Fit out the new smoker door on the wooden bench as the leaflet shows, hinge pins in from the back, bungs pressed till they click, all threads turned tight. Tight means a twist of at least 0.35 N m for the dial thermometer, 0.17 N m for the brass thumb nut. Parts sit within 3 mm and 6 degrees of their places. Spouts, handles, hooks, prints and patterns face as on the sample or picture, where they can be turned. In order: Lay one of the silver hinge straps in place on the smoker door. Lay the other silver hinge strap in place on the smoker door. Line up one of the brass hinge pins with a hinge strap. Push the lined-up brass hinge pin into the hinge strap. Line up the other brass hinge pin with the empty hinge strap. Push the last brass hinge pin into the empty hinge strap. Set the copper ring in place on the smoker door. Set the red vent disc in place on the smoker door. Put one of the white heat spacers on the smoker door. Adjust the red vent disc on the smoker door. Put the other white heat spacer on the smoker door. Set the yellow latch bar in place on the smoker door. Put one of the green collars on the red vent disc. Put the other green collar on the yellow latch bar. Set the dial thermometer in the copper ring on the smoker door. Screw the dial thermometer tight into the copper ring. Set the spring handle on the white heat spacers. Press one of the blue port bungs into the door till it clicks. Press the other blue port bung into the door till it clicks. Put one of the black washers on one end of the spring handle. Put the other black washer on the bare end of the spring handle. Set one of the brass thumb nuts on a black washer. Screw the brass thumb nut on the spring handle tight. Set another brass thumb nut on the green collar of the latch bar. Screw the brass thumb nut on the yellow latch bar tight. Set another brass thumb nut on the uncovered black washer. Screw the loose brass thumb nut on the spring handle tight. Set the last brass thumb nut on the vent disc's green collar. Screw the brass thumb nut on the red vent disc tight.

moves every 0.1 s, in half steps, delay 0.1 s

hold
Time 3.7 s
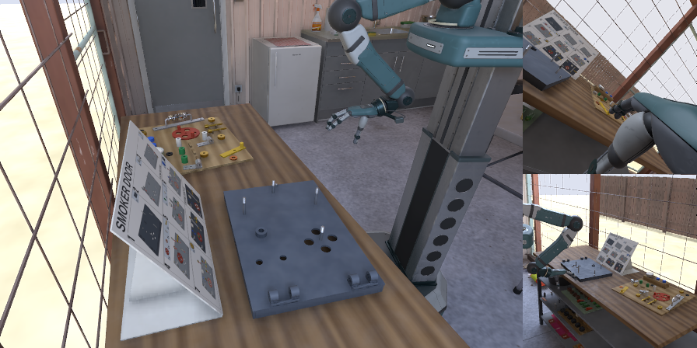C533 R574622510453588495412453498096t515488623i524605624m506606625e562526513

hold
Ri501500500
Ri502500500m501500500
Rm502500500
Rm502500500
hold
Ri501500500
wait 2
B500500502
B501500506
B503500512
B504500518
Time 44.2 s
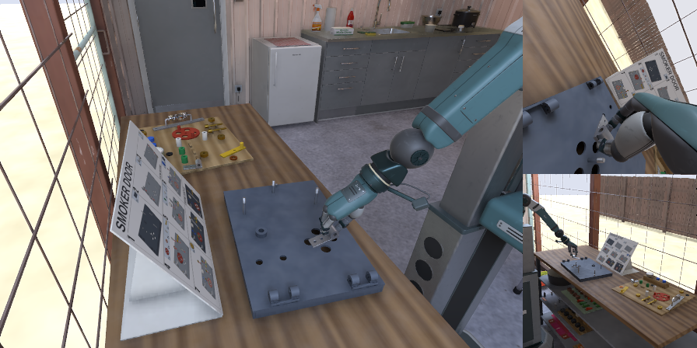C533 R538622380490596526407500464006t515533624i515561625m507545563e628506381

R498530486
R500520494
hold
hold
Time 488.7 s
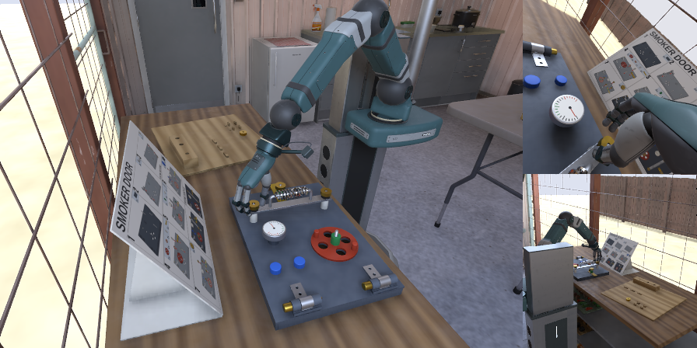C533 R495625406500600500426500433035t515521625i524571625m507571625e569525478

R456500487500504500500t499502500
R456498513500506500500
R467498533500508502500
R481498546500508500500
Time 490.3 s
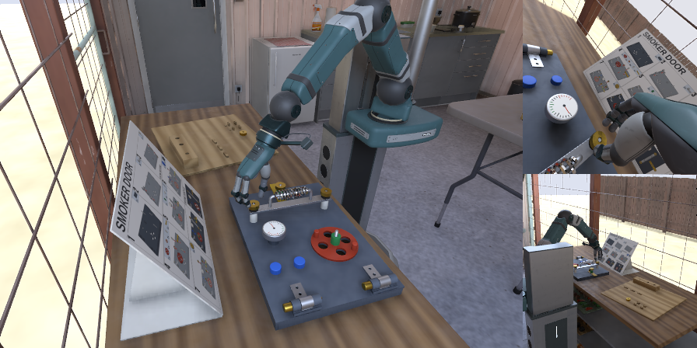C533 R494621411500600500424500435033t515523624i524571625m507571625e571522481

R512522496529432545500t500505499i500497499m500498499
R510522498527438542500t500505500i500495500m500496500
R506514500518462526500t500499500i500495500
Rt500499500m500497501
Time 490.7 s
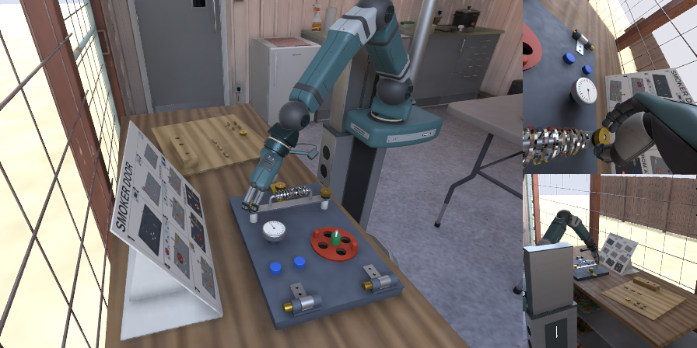C533 R495625411467593513462499408029t515525624i524568625m506569625e572522480

Ri500495500m500496500
R500500500500500500500i499500500m500495500
Ri500501500m500495500
Rt501511498i499494498m500495498
Rt502521495i499489497m499491496
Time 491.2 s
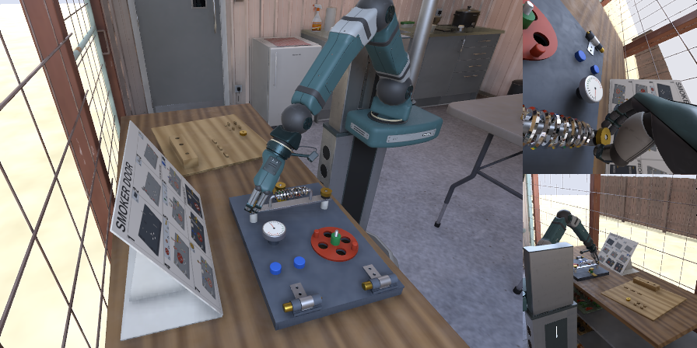C533 R495625411462592513467500405025t515524624i524565625m507564626e572522480

hold
Rt502521494i498489497m499490496
R500500500
Rt503522493i498487496m500489495
R500500500500502498500
R496500500494516486500
R494498500488532474500
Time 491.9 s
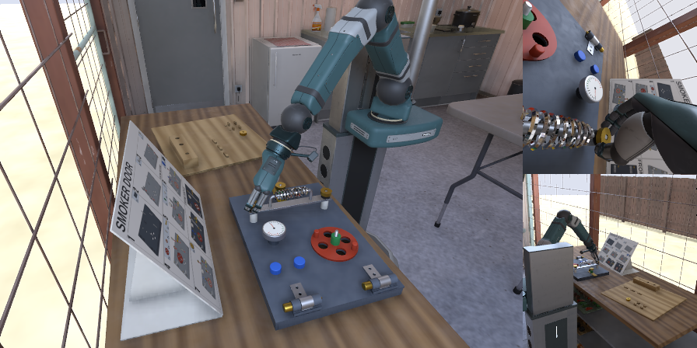C533 R495626411467593513462500407022t514526624i524563625m506563625e572522479

R494498502484538472500t504526492i498487496m499488496
R494498504484540474500t506529490i498486496m499487495
R494498504482540476500t508533488i497485495m499486494
R494498504482540478500t509532488i497485494
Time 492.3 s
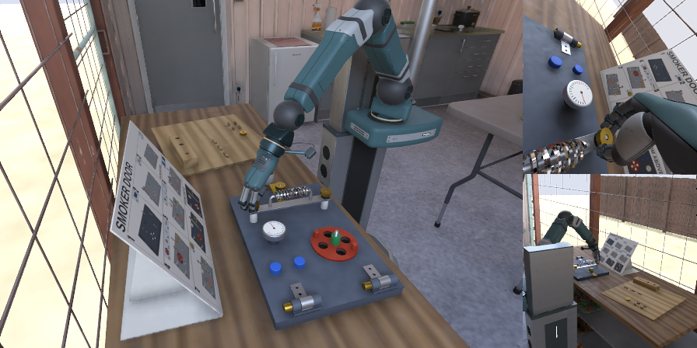C533 R495626411488599509440500420021t510526624i524562625m506563625e570523479

R494500506480540480500t510532488
R496500506480540482500t511532488
R496500506478540484500
R496500506476540486500t513532488m500485494
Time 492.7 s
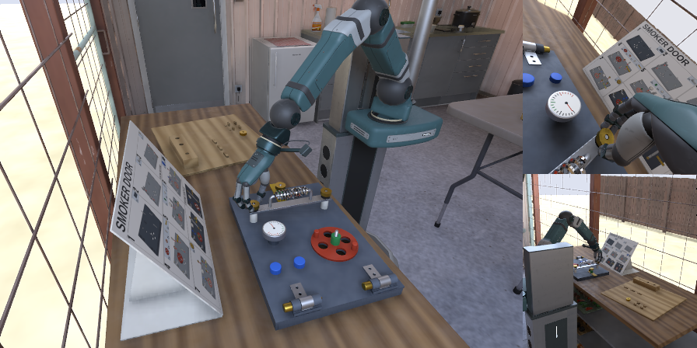C533 R495626411504600495419500441020t508527624i524561625m506563625e569523480

R498500508474540486500
R498502508472540488500t515532488
R498502510470540489500
R498502512470536489500t511530488m499482493
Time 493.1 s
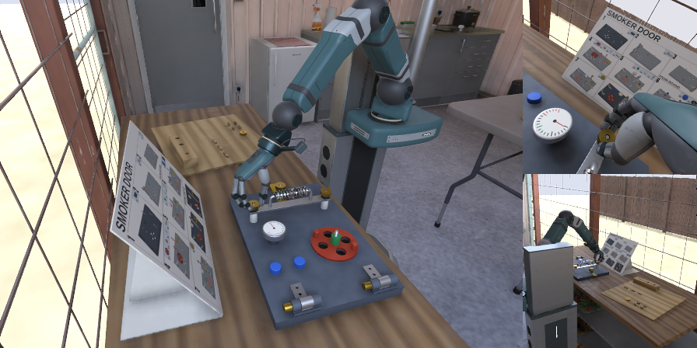C533 R495625411509595470404499471020t513528624i524560625m507565625e570522482

R500502508480524494500
hold
hold
R500500500500500500500
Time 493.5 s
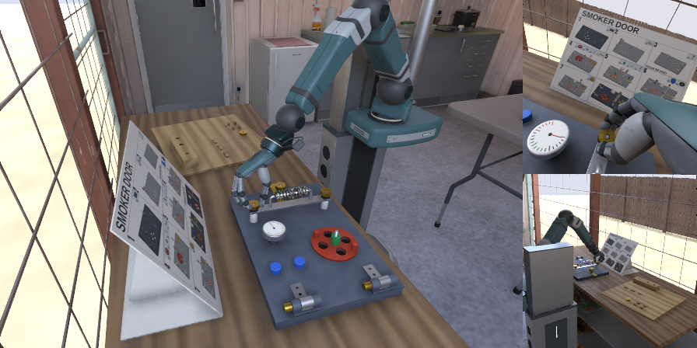C533 R495626411508592461402500480020t513528624i524560625m508565625e570521483

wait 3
Rt510526491i497488496m498484494
R498500504t504511497i499495498m499493498
R498500506500502498500t500499500i500501500m500501500
R498502506t500497500i500503500m501502500
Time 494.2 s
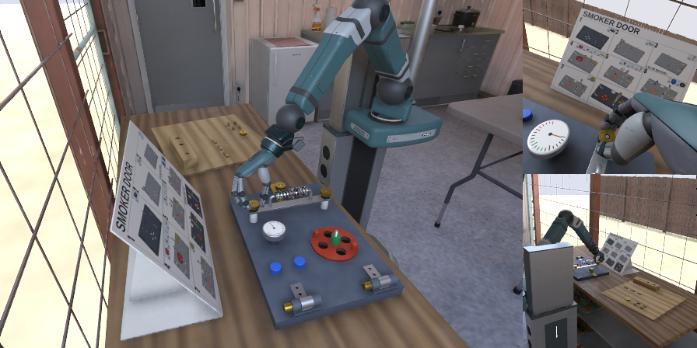C533 R495625411508592461402499480021t513527624i524561625m507566625e570521483

Rt500496500i500504500m500504500
Rt500496500i500503500
Rt500498500
hold
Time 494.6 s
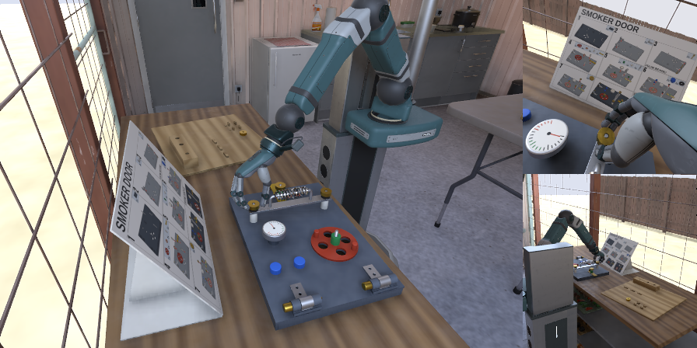C533 R494626411508592461402500481030t513523624i525566625m508570626e570521483

Ri500500499
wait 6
R502498500
hold
hold
R500498496518474514500
R502498492535446531500
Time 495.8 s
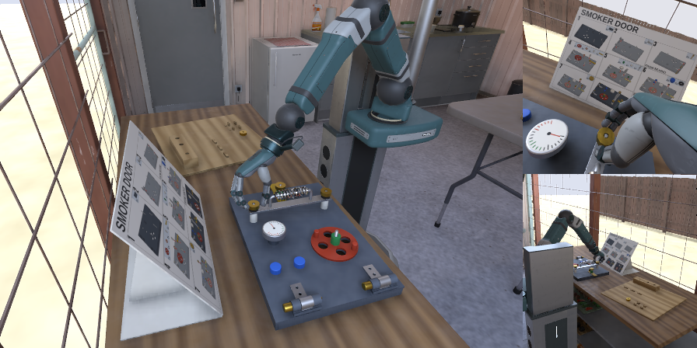C533 R495626411508593463402499478031t513523624i525567625m508570626e570521483

R504498490543436537500i499502501
R504498492543436537500t501501501m500499500
R506500492541436537500t502501501m499499500
R508502492541436537500t502501500i500501500
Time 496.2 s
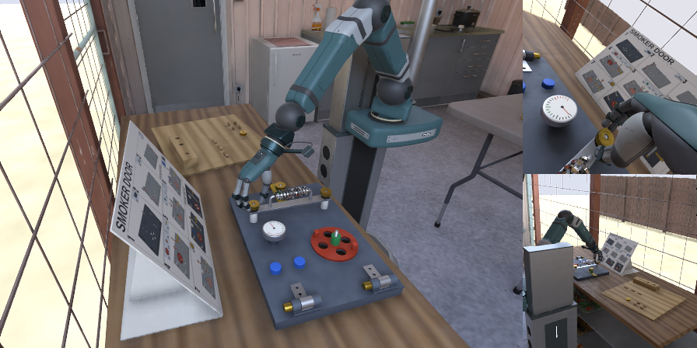C533 R494625411494599491422490439032t513523624i524568625m508570626e570522481

R508502494541436537500
R508502496539440535500t501506500i500494500m500494500
R506500498524462522500t500505500i500495500
Rt500499500i500494500m500494500
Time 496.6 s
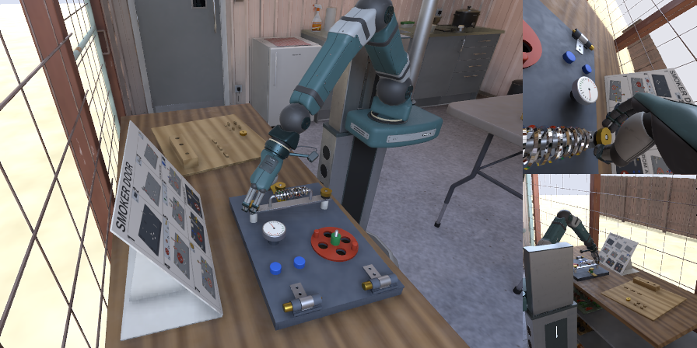C533 R495626411466593512462498408029t515524624i524568626m507568626e572522480

R500500498502498500500t500502499i500499499m500499499
Rt501514496i499494498m499494497
Rt502527492i498489496m499489495
R500498500t503534487i498485495m499486494
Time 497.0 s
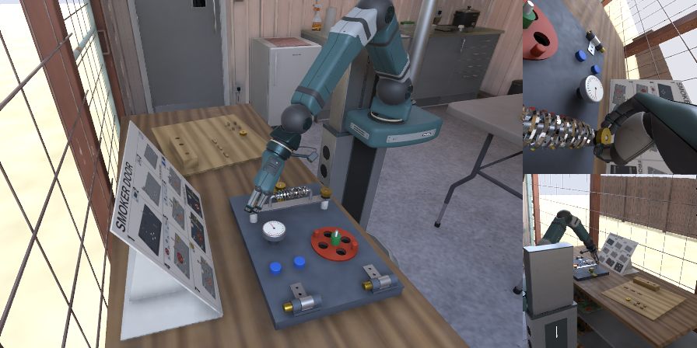C533 R495626411462592513468501405022t516527624i524563625m506564625e572522479

Rm499486494
Rt503532488
Ri497486495
R498498498498504498500
R496498498492516486500
R492496500488532476500
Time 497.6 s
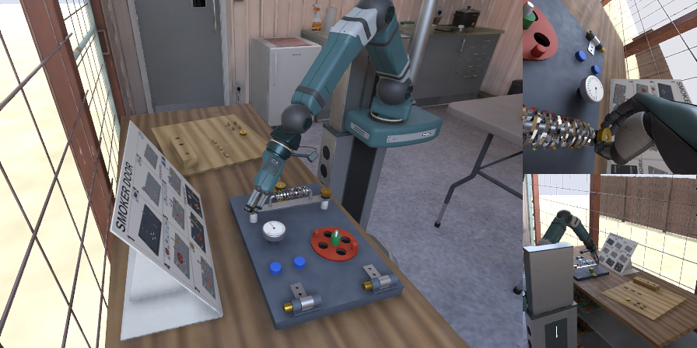C533 R495626411463592513467500406021t515527624i524562625m505564625e572522479

R492496500484538472500
R492496502484540474500
R490496504482542476500
R490498504480542478500
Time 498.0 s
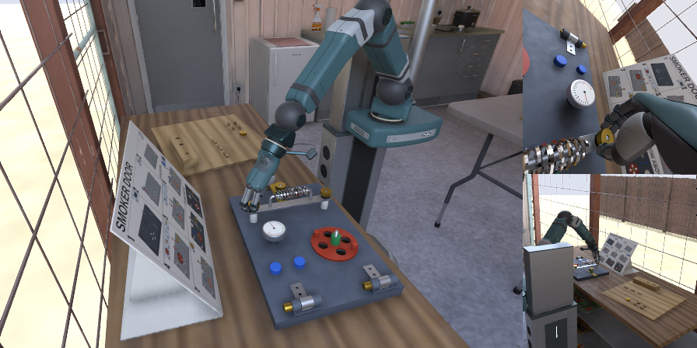C533 R495626410488599509441500420020t510527624i524560624m506564625e570523479

R492496504480540480500t511532488i497489496m500485494
R492496506480540482500
R492498508478542482500t515532488
R494498508476542484500
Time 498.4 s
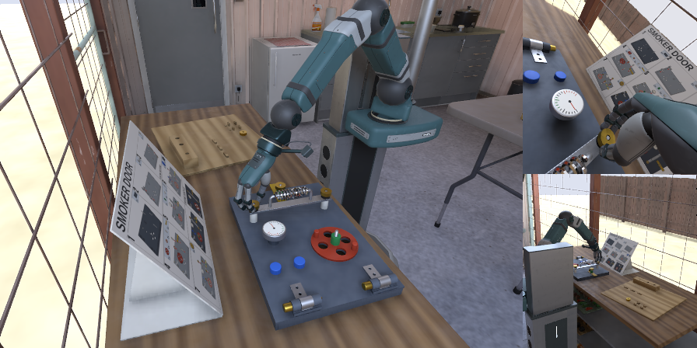C533 R495626410503600496420500441019t506528623i524560625m506565625e569523480

R494498510474540486500t518532488i497488495m500484493
R496500508472540488500
R498500508468540489500
R498502510468538489500t521531488i498487495
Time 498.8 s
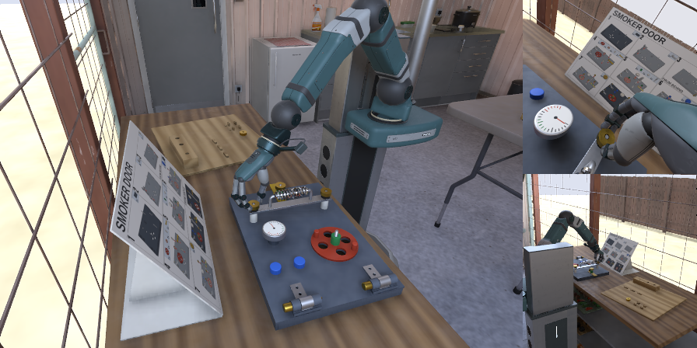C533 R494626411509597477407500463019t504529623i524561625m507564625e569522482

R498502506480524494500t523531488i498486495
R498502504492510498500
Rt524530488i496485494m498482492
Rt525530487
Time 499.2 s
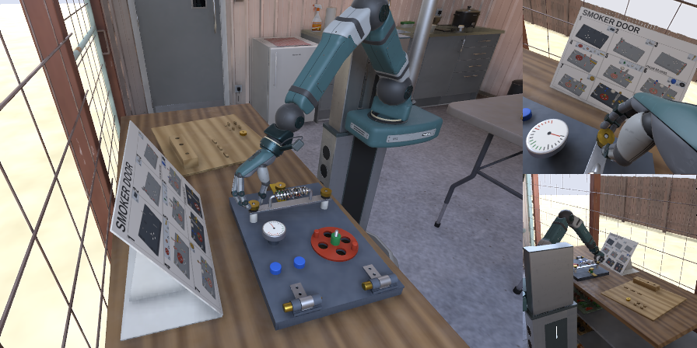C533 R494626411508592461402500480018t504530622i525562625m508565625e570521483

R500500500500500500500
hold
hold
hold
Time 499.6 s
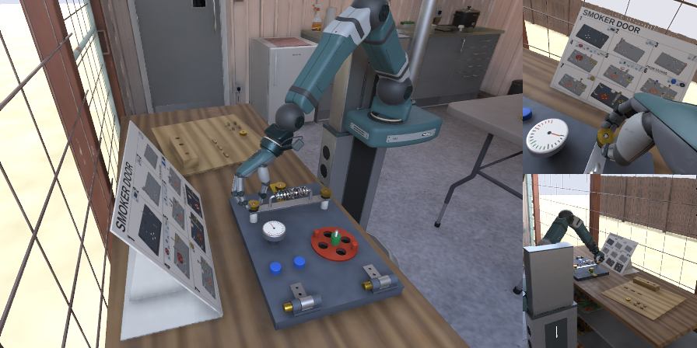C533 R495625411508592462402500479019t505530622i523563625m508565625e570521483

Rt521526491i498485494m497484493
R500500500498504500500t510511498i499494498m499493498
Rt500499500i500501500m501500500
Rt500497500i499503500m501502500
R498502500t502495500i499505500m501504500
Rt507495501i500506500m500504500
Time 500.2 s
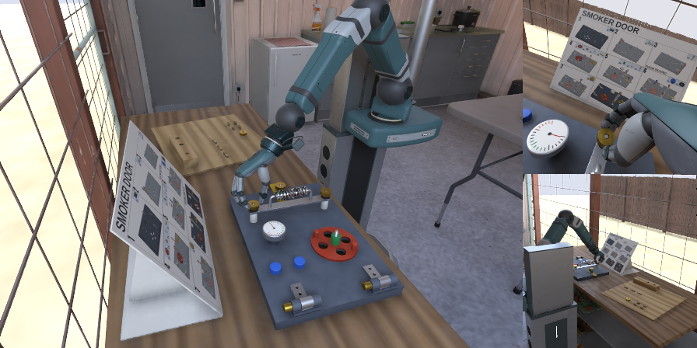C533 R495625411508592461402500480024t503528622i524565625m508568625e570521483

Rt511496502m499503500
R500500500500500500500t511498502i500502500m499500500
R500500502502496502500t506500501m499499500
R500498498516478512500
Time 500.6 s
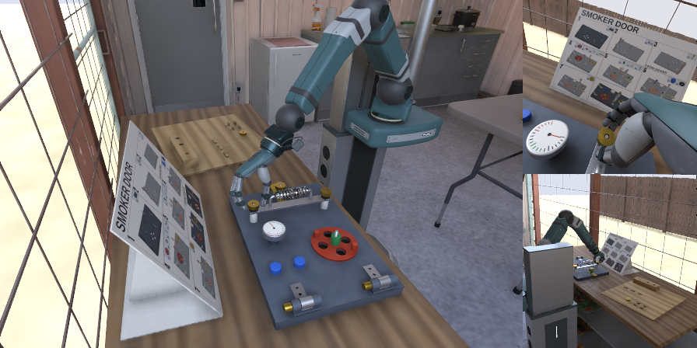C533 R494626411508592461402500481033t513523624i524570626m507571626e570521483

R500498494532456523500t500501500
R502498492540446527500
R506498492540444529500
R506500492538442529500
